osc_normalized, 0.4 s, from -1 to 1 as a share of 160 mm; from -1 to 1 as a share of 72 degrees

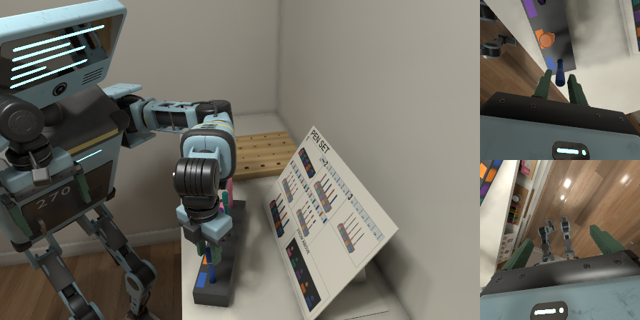R 347 -115 1064, 0 0 -100, 0 -100 0, 110. L 586 60 940, 0 0 -100, 100 2 0, 32. Base. Camera 952 -259 1489, -54 65 -54, 79 62 -4

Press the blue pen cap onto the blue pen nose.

[0.000, 0.000, 0.000, 0.000, 0.000, 0.000, -1.00, 0.001, 0.001, 0.186, 0.000, 0.000, 0.000, 0.42, 0.000, 0.000, 0.000]
